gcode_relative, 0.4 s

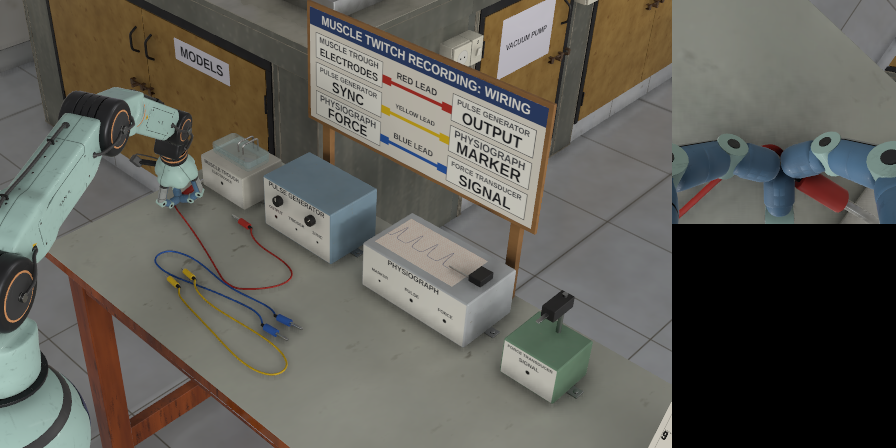R 609 387 18, 19 23 -95, 97 8 21, 2, tips 0 -12 131, 9 2 134, -7 1 133. Base. Camera -457 -1175 1308, 57 57 -59, 71 -71 1

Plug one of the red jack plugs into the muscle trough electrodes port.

G91 G1 X9.7 Y-29.9 Z5.0 A0.0 B-0.1 C0.5 S0.0
M100 (thumb) 0.0 0.9 -0.8
M100 (index) -0.7 0.0 0.1
M100 (middle) 1.1 -0.5 -0.2
